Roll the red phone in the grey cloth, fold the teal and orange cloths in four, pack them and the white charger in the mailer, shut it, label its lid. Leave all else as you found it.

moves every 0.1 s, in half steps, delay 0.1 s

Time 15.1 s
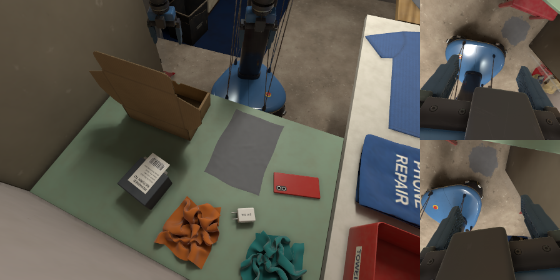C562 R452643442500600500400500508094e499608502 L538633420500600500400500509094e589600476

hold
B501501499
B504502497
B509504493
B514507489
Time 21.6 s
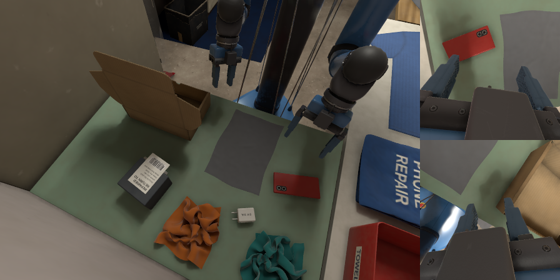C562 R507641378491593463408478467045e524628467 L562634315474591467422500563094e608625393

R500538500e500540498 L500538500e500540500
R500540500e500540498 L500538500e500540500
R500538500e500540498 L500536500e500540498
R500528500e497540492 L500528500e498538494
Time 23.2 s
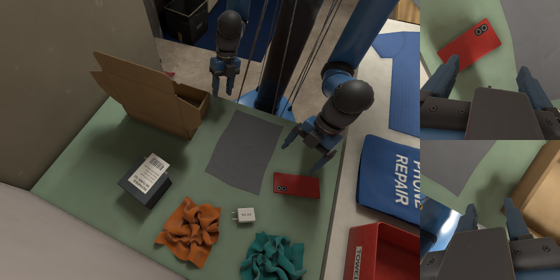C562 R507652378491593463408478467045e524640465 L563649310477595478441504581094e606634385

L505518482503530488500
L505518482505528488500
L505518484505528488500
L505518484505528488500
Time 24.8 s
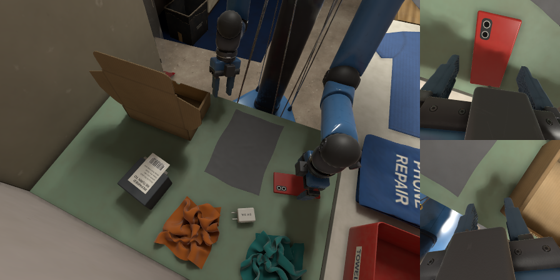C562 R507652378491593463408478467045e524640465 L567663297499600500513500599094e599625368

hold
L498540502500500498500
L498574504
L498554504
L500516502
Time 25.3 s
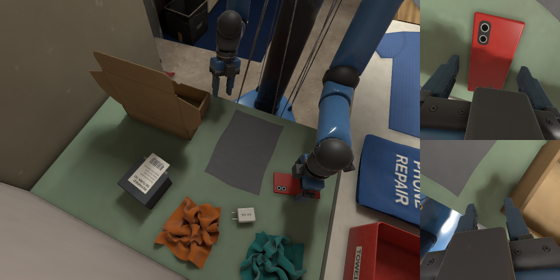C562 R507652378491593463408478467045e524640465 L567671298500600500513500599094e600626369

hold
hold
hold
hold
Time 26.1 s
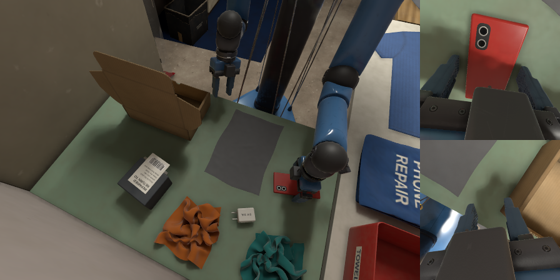C562 R507652378491593463408478467045e524640465 L567673298500600500513500599094e600626370

L500506500
L500506500
L500506500
L500506502500502500500
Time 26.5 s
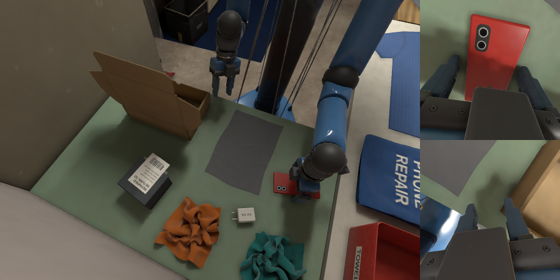C562 R507652378491593463408478467045e524640465 L567675298500600500513500599094e600626370

L500508502
L500510500
L500500500
hold
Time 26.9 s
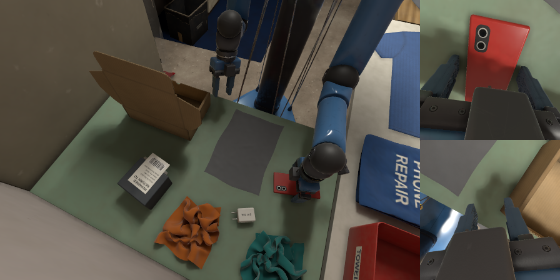C562 R507652378491593463408478468045e524640465 L567675298500600500514500599094e600626370

hold
hold
hold
hold
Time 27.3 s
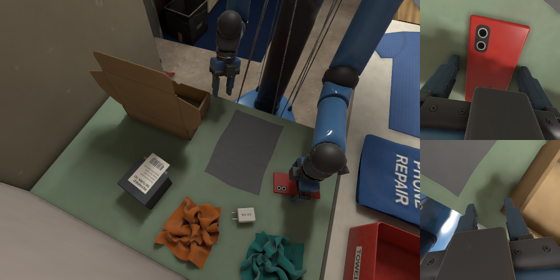C562 R507652378491593463408478467045e524640465 L567675298500600500514500599094e600626370

L502500502500500500495
L502502502
hold
hold
L500502500500500500495
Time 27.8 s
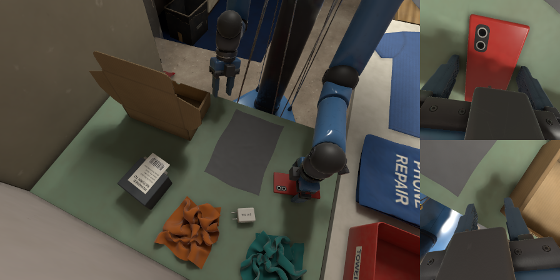C562 R506652378491593463408478467045e524640465 L567675298500600500514500599089e600626370

hold
L500502500500500500495
hold
L500502500500500500495
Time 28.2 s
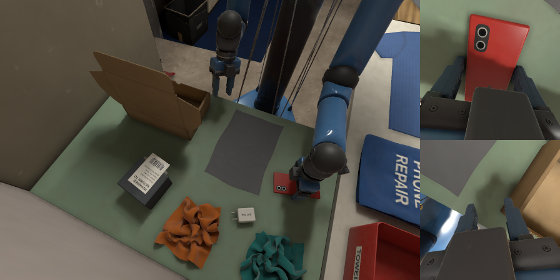C562 R507652378491593463408478467045e524640465 L567675298500600500514500599079e600626370

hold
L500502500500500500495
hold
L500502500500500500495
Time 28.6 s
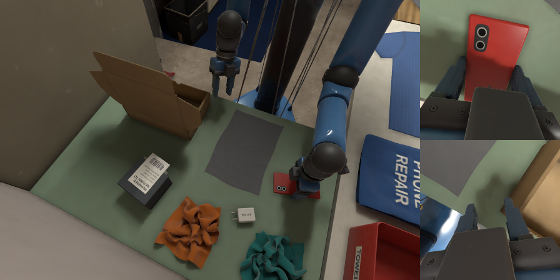C562 R507652378491593463408478467045e524640465 L567675298500600500514500599072e600626370

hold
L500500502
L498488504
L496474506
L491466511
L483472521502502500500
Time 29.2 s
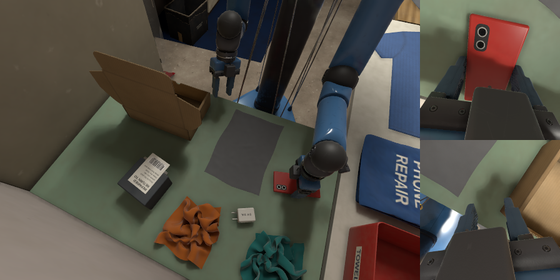C562 R507652377491593463408479467045e524640465 L567672299500600500514500599072e600626371

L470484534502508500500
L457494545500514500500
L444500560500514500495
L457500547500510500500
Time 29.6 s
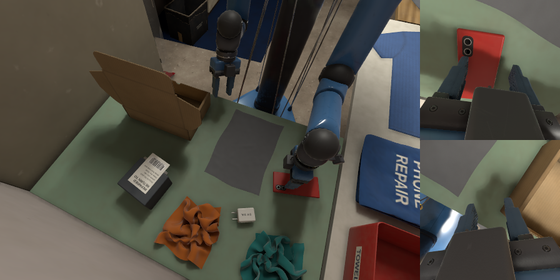C562 R507652378491593463408478467045e524640465 L559669307500600500521500598067e597628376

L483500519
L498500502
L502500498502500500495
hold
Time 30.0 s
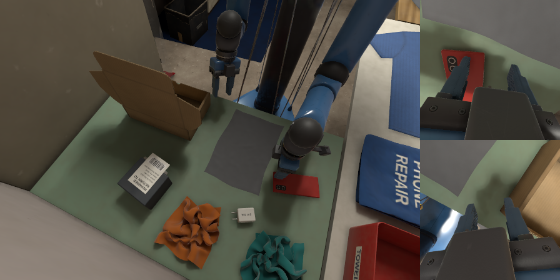C562 R507652378491593463408478467045e524640465 L555669312500600500524500597057e596629377

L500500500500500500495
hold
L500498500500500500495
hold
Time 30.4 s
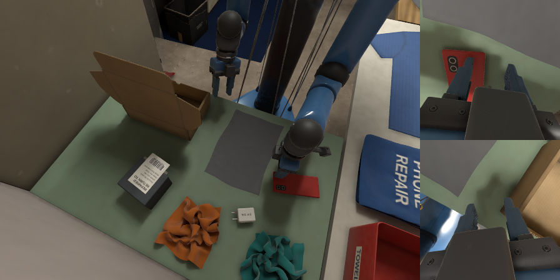C562 R506652378491593463408479467045e524640465 L555669312500600500524499597047e596629377

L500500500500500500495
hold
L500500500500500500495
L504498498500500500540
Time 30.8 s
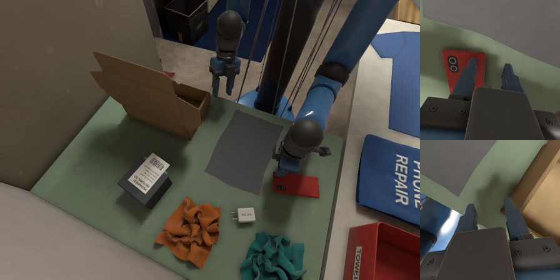C562 R507652378491593463408478467045e524640465 L555669312500600501524499597042e596629377

L509498491500498500540
L517498483500496500540
L522498475500496500540
L524498472500494500540
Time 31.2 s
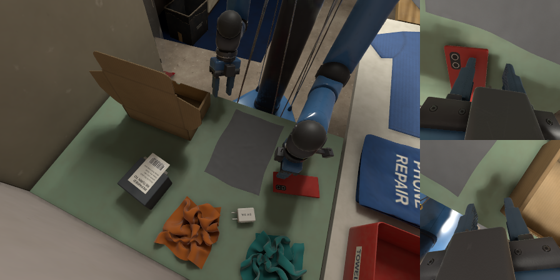C562 R507652378491593463408478467045e524640465 L557668309500600501522499597059e597628375

L524498472498494500527
L524498474498494500500
L525500476500494500500
L521502477500494500500
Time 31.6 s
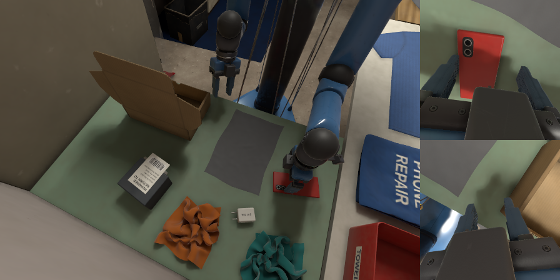C562 R507652378491593463408479467045e524640465 L562668304500600500519500598094e598627373

L519510479
L517518483500496500500
L509522491
L504520498
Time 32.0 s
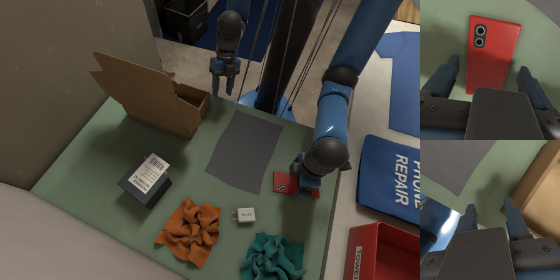C562 R507652378491593463408478467045e524640465 L567671299500600501515500599094e600626370

L500516500
L500510500
hold
hold
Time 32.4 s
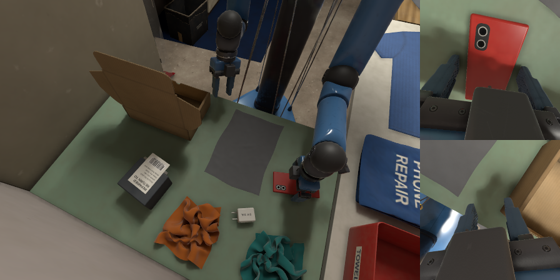C562 R507652378491593463408478467045e524640465 L567674299500600500515500599094e600626370

L500500500
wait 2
L500502500
hold
L500504500
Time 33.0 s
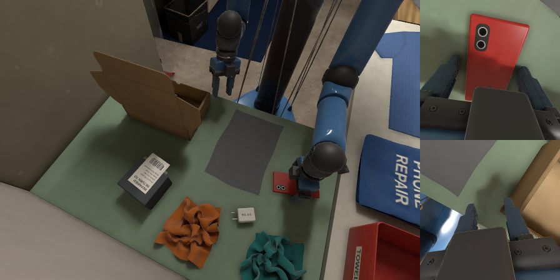C562 R507652378491593463408478467045e524640465 L567675299500600500515500599094e600626370

L500504500498498500500
L500504502
L500506502
L500508502
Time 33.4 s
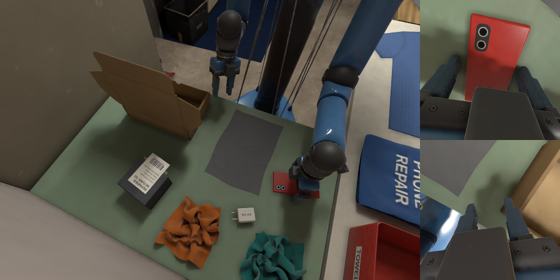C562 R507652378491593463408478467045e524640465 L567675298500600499514501599093e600626371

L500510502
L500500500
hold
hold
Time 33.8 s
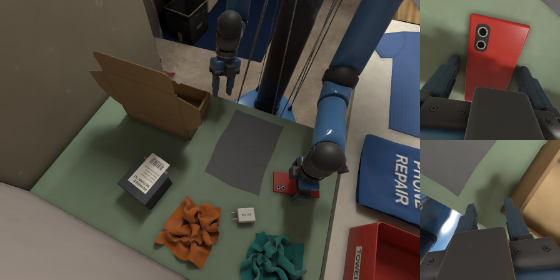C562 R507652378491593463408479467045e524641465 L567675298500600500514500599094e600626371

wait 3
L500500500500500500460
L500500502500500500460
L500500502500500500460
hold
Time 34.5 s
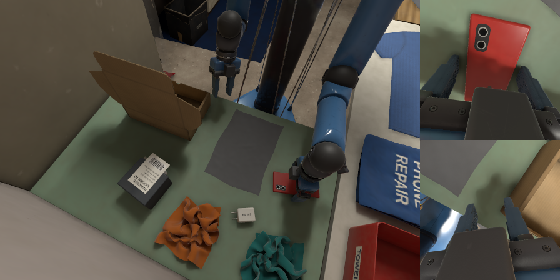C562 R507652378491593463408478467045e524640465 L567675299500600500514500599094e600626371

L500500500500500500460
L500500498500500500490
L500500498500500500490
L500502500500500500490
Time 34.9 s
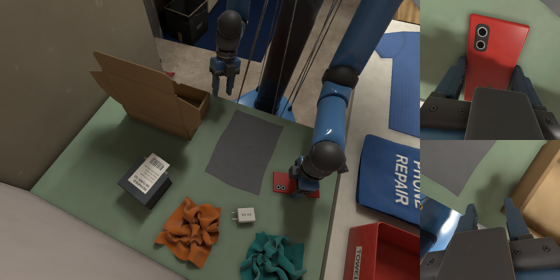C562 R507652378491593463408478467045e524640465 L567675299500600500514500599071e600626371

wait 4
L500504500
hold
hold
L500502500
hold
hold
L500504500
hold
L500502500
hold
hold
L500500500
L500498500
L500496500
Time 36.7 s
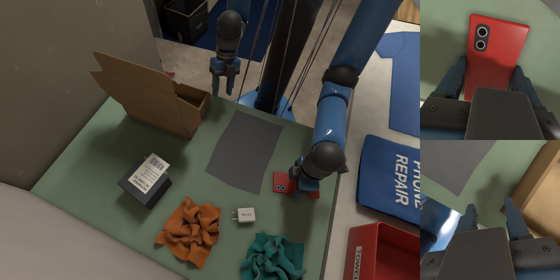C562 R507652378491593463408478467045e524640465 L567675299500600500514500599071e600626371

L500492500
L500490500
L500490500
L500490500
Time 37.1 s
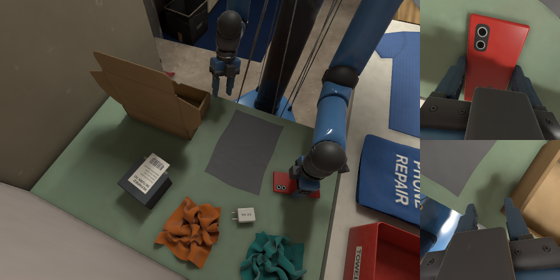C562 R507652378491593463408478467045e524640465 L567674299500600500514500599071e600626371

L500490500
L500492502
L500494502
hold
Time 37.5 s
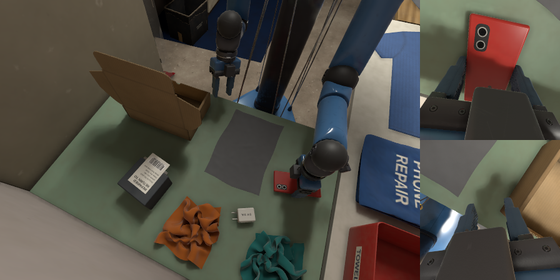C562 R507652378491593463408479467045e524640465 L567672299500600500514500599071e600626370

hold
hold
L494496506500502500500
L487492513500504500500
L479490521500506500500
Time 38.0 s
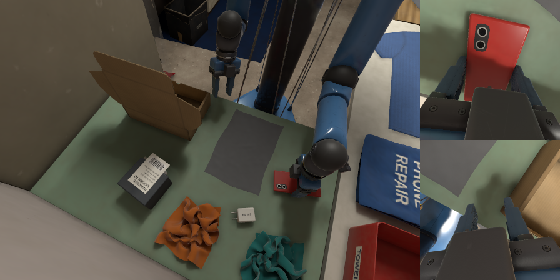C562 R507652378491593463408478467045e524640465 L566672299500600500514500599071e600626371

L474490528500506500500
L470494532500508500500
L466498536502510500500
L461498543502510500500
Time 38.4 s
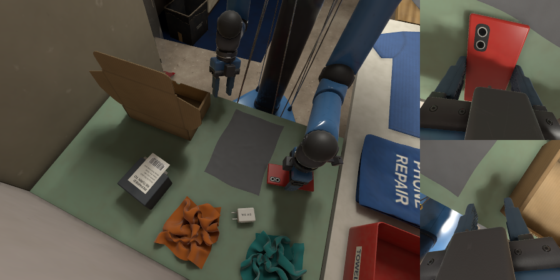C562 R507652378491593463408479467045e524640465 L560670306500600500520500598071e597628375

L455498549500510500500
L451498553500510500500
L449498555500510500500
L449498555500510500500
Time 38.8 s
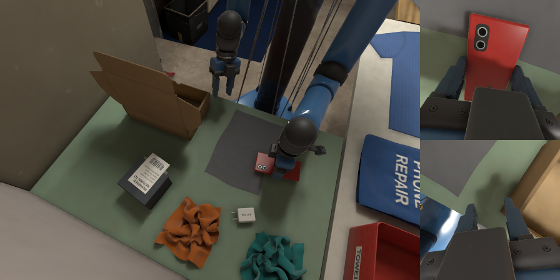C562 R507652378491593463408478467045e524640465 L550670316500600500528500596071e595630380

L451498555500510500500
L453498553500508502500
L457498549502508502500
L463500542502510500500
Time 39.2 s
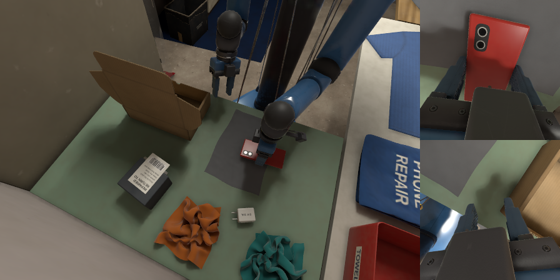C562 R506652378491593463408479467045e524640465 L540670327500600500534500594071e592631384

L468500536500510500500
L476500530500508500500
L481502521500506500500
L487508515500504500500
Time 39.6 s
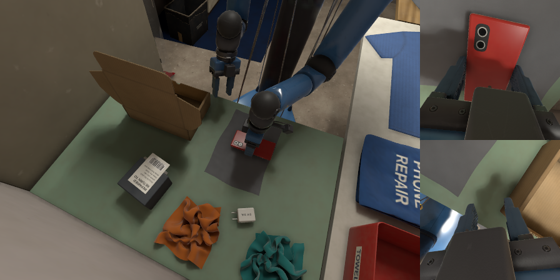C562 R506652378491593463408479467045e524640465 L533671336500600500541500591071e590631388

L491512511
L496512506
L500508502500502502500
L500506500
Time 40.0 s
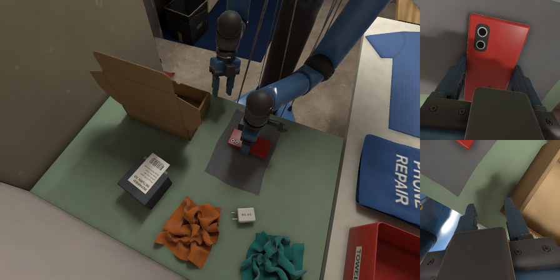C562 R507652378491593463408479467045e524640465 L531673337500600500542500591071e590631389

L500504500500500500500
hold
hold
hold
L500502500500500500515
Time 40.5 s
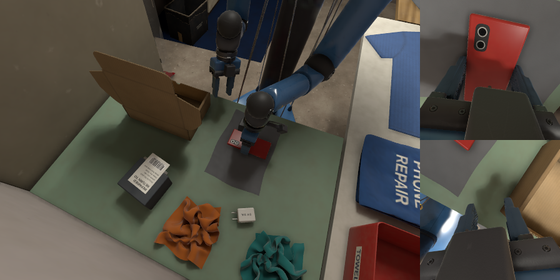C562 R507652378491593463408479467045e524640465 L531674337500600500542500591071e590631389

hold
hold
hold
hold
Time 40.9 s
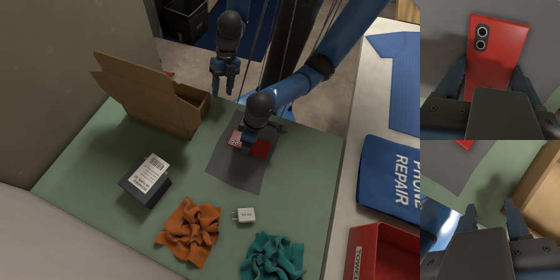C562 R507652378491593463408478467045e524640465 L531675337500600500542500591081e590631389

hold
hold
hold
L500490500498498500500
L502480500496498500500
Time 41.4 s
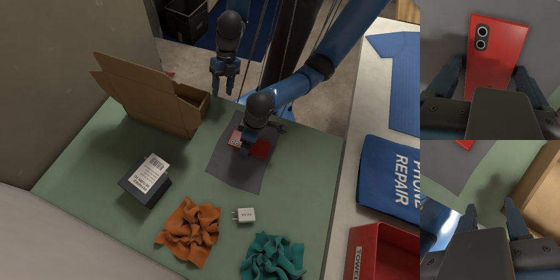C562 R507652378491593463408479467045e524640465 L531674337500600500542500591086e590631389

L502476502494500502500
L502478502
L502486500498500500500
hold
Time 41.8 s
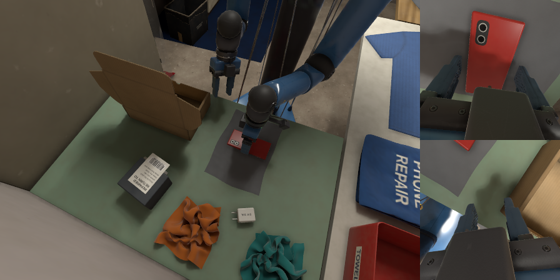C562 R507652378491593463408478467045e524640465 L531670338499600497542503591086e591632390

L500500500
hold
R502500500 L502500502500500500460
R506502498502494502500 L510500503498498500460
R512504495506486504500 L520498505498498502460
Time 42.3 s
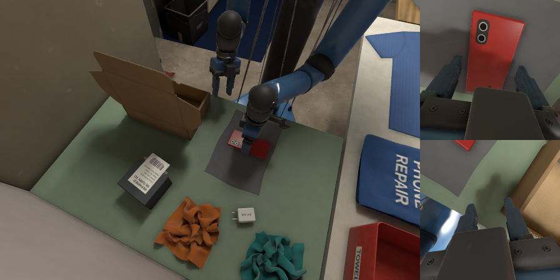C562 R507652377491593463408478467045e524640465 L532669338499600496541504591086e591632390

R519510491508478503500 L531498508498500502463
R523514488510472505500 L537500514496500502500
R523516488512470507500 L539500516
R523520488512470507500 L539500516496500500500
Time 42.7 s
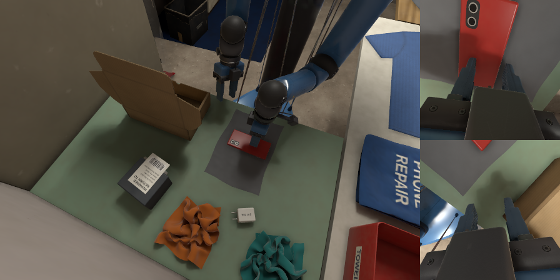C562 R511655375494595469417478450045e523641462 L539669340497600494541507591044e596635393

R521522489512472505500 L539500516494498502500
R521524489512472505500 L539500518
R521524489512470505500 L537500518496500502500
R519526489512470505500 L535502520
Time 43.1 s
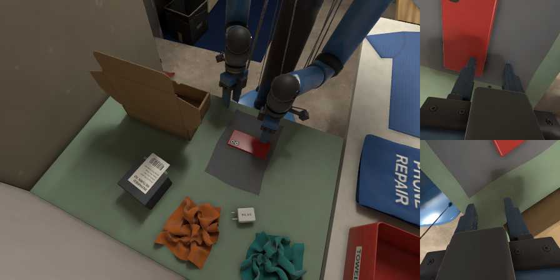C562 R516660372495597478433481428045e523640456 L548669344495599490540511591044e606638401

R519528491512472503500 L535504522
R519530491514474501500 L538504524504498498500
R519534491518474501500 L536508526508498495500
R517536491518474499500 L534514526510500495500
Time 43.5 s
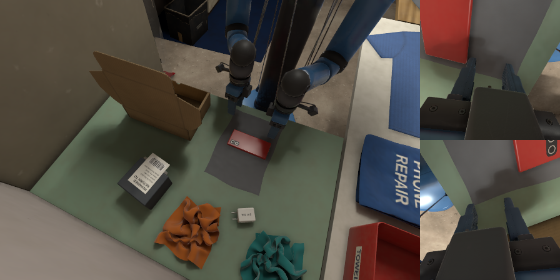C562 R521668370497599489450489414045e523640451 L556670349496600492539509592044e611640406

R514530493514480499500 L527514520508500495500
R510522497510488499500 L517510515506500498500
R504510500506494500500 L508504507
R500502500
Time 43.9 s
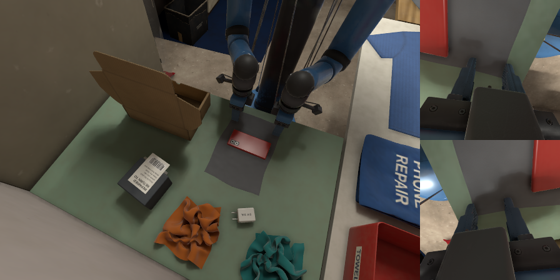C562 R523673369498600497459496409045e524639447 L560673352498600497540504592044e614640408

hold
hold
R500504500 L500504500502500498500
R500508500502500498500 L500508500
R500508500504500498500 L500508500504502498500
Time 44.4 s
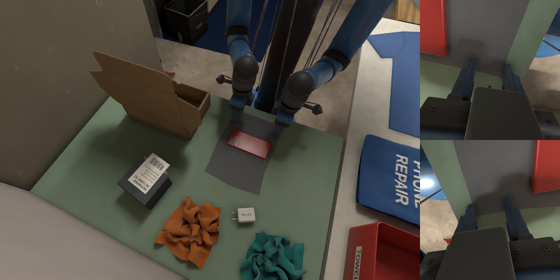C562 R523673369498600497460497408045e524639447 L560673352499600497540503592044e614640408

R500506500504500498500 L500508500504502498500
R500504500
hold
R500500502500500500497
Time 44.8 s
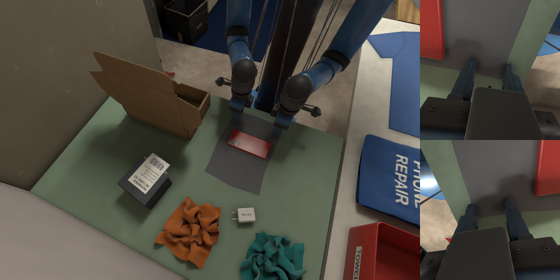C562 R523675369500600499460499408045e523639446 L560675352500600499541500591044e613640407

R500500500500500500496
R500500500500500500509
hold
hold
hold
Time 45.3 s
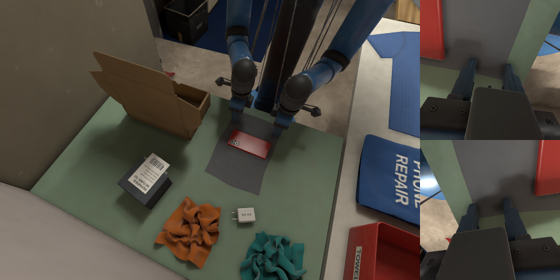C562 R523674369500600499460500408042e523639446 L560675352500600499541500591044e613640407

hold
hold
R500502500 L500502500
hold
R500504500 L500504500
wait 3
R500504500500500500490 L500504498500500500490
R500504500500500500490 L500504498500500500490
R500504498500500500490 L498504498500500500490
